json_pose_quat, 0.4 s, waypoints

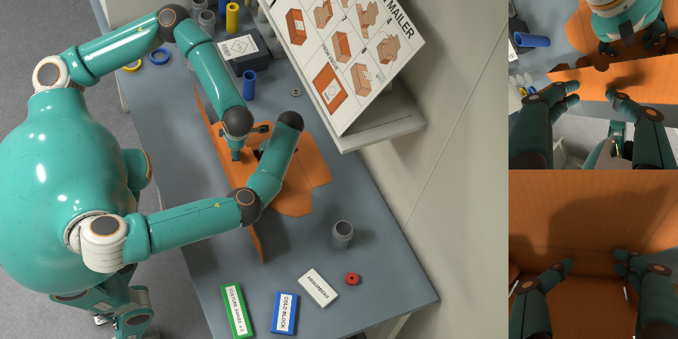R 486 -27 25, -37 -4 -93, 17 -98 -3, 59, tips 0 -39 145, 12 37 147, -12 38 147. L 428 18 185, 10 38 -92, -24 -89 -40, 37, tips 0 26 145, 12 -28 147, -12 -28 147. Base. Camera 71 -927 1662, 22 48 -85, 94 -35 4
{"right": {"position": [0.486, -0.027, 0.025], "rotation": [0.003, 0.978, 0.089, -0.188], "gripper": 0.059, "thumb": [0.000, -0.039, 0.145], "index": [0.012, 0.037, 0.147], "middle": [-0.012, 0.038, 0.147]}, "left": {"position": [0.428, 0.018, 0.185], "rotation": [0.202, -0.971, 0.128, -0.026], "gripper": 0.037, "thumb": [0.000, 0.026, 0.145], "index": [0.012, -0.028, 0.147], "middle": [-0.012, -0.028, 0.147]}, "base": [0.000, 0.000, 0.000]}

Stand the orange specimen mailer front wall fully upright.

{"right": {"position": [0.487, -0.027, 0.015], "rotation": [-0.010, 0.977, 0.094, -0.191], "gripper": 0.060, "index": [0.012, 0.038, 0.149], "middle": [-0.012, 0.037, 0.147]}, "left": {"position": [0.454, 0.021, 0.166], "rotation": [0.016, -0.999, -0.025, 0.019], "gripper": 0.042, "thumb": [0.000, 0.031, 0.146], "index": [0.012, -0.027, 0.147], "middle": [-0.012, -0.027, 0.147]}}
